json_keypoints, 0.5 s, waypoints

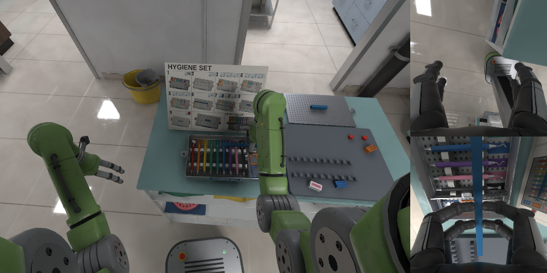R 480 -239 940, 0 -1 -100, 99 -15 0, 9, tips 18 -12 130, 18 12 130, -18 13 130, -18 -12 130. L 381 335 987, 0 0 -100, 0 -100 0, 126, tips 18 74 147, 18 -74 147, -18 -74 147, -18 74 147. Base. Head -6 57. Camera 102 -7 1635, 54 -5 -84, -10 -100 0
{"right": {"points": [479.8, -237.9, 1060.5, 466.1, -236.8, 940.4, 494.4, -240.9, 940.5], "thumb": [18.5, -12.1, 129.8], "index": [18.4, 12.5, 130.2], "middle": [-18.4, 12.6, 129.8], "ring": [-18.4, -12.2, 130.1]}, "left": {"points": [381.6, 334.6, 1107.4, 381.4, 261.7, 987.3, 381.5, 407.8, 987.5], "thumb": [18.4, 74.0, 146.6], "index": [18.4, -74.1, 146.5], "middle": [-18.4, -74.1, 146.5], "ring": [-18.4, 74.1, 146.5]}, "base": [0.0, 0.0, 0.000], "head": [-0.099, 1.000]}

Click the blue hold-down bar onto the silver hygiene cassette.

{"right": {"points": [471.5, -109.6, 1053.3, 461.6, -108.2, 933.3, 481.4, -110.8, 933.3], "thumb": [18.5, -1.2, 122.8], "index": [18.4, -5.0, 118.6], "middle": [-18.4, -4.6, 119.3], "ring": [-18.4, 6.6, 118.2]}, "left": {"points": [381.6, 334.9, 1107.3, 381.4, 262.0, 987.3, 381.5, 408.1, 987.4]}, "base": [0.1, 0.1, 0.000]}
